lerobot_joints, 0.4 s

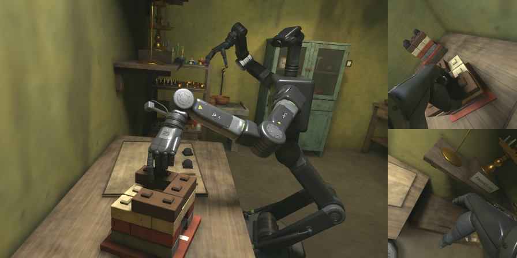R joints 118 42 -63 109 -92 111 -115, 406 -163 1240, 0 0 -100, 100 0 0, 96, tips 15 -12 123, 21 106 124, 4 106 125, -13 107 122, -28 104 102. L joints 42 67 -10 73 27 -96 62, 427 708 969, 2 0 -100, -11 -99 0, 38, tips 15 -11 125, 15 -83 126, 7 -45 63, -10 -43 56, -22 -42 51. Torso joints 272. Base. Camera 203 1328 1324, 19 -93 -31, -97 -23 8
{"right_j1.pos": 118.3, "right_j2.pos": 41.6, "right_j3.pos": -62.8, "right_j4.pos": 109.2, "right_j5.pos": -92.4, "right_j6.pos": 111.0, "right_j7.pos": -114.9, "right_grip.pos": 100, "right_thumb_x.pos": 15.0, "right_thumb_y.pos": -12.0, "right_thumb_z.pos": 123.1, "right_index_x.pos": 21.1, "right_index_y.pos": 105.6, "right_index_z.pos": 124.2, "right_middle_x.pos": 4.0, "right_middle_y.pos": 106.3, "right_middle_z.pos": 125.3, "right_ring_x.pos": -12.5, "right_ring_y.pos": 106.7, "right_ring_z.pos": 121.6, "right_little_x.pos": -28.1, "right_little_y.pos": 104.4, "right_little_z.pos": 102.2, "left_j1.pos": 41.7, "left_j2.pos": 66.9, "left_j3.pos": -9.8, "left_j4.pos": 72.8, "left_j5.pos": 27.2, "left_j6.pos": -95.7, "left_j7.pos": 62.2, "left_grip.pos": 39, "left_thumb_x.pos": 15.5, "left_thumb_y.pos": -11.4, "left_thumb_z.pos": 124.5, "left_index_x.pos": 15.1, "left_index_y.pos": -83.0, "left_index_z.pos": 125.6, "left_middle_x.pos": 6.6, "left_middle_y.pos": -45.1, "left_middle_z.pos": 63.0, "left_ring_x.pos": -10.3, "left_ring_y.pos": -42.7, "left_ring_z.pos": 56.1, "left_little_x.pos": -21.7, "left_little_y.pos": -41.7, "left_little_z.pos": 51.4, "t1.pos": 271.9, "forward.pos": 0.0, "left.pos": 0.0, "turn_left.pos": 0.0}

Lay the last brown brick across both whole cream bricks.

{"right_j1.pos": 118.3, "right_j2.pos": 41.6, "right_j3.pos": -62.8, "right_j4.pos": 109.2, "right_j5.pos": -92.4, "right_j6.pos": 111.0, "right_j7.pos": -114.9, "right_grip.pos": 100, "right_thumb_x.pos": 14.9, "right_thumb_y.pos": -12.0, "right_thumb_z.pos": 123.1, "right_index_x.pos": 21.1, "right_index_y.pos": 105.6, "right_index_z.pos": 124.3, "right_middle_x.pos": 3.9, "right_middle_y.pos": 106.3, "right_middle_z.pos": 125.3, "right_ring_x.pos": -12.6, "right_ring_y.pos": 106.7, "right_ring_z.pos": 121.6, "right_little_x.pos": -28.2, "right_little_y.pos": 104.3, "right_little_z.pos": 102.2, "left_j1.pos": 49.6, "left_j2.pos": 66.8, "left_j3.pos": -11.8, "left_j4.pos": 71.8, "left_j5.pos": 25.5, "left_j6.pos": -99.9, "left_j7.pos": 58.4, "left_grip.pos": 48, "left_thumb_x.pos": 15.5, "left_thumb_y.pos": -4.4, "left_thumb_z.pos": 124.5, "left_index_x.pos": 15.1, "left_index_y.pos": -88.5, "left_index_z.pos": 125.7, "left_middle_x.pos": 6.6, "left_middle_y.pos": -44.6, "left_middle_z.pos": 71.3, "left_ring_x.pos": -9.8, "left_ring_y.pos": -39.9, "left_ring_z.pos": 62.7, "left_little_x.pos": -20.8, "left_little_y.pos": -39.1, "left_little_z.pos": 55.5, "t1.pos": 271.8, "forward.pos": 0.0, "left.pos": 0.0, "turn_left.pos": 0.0}
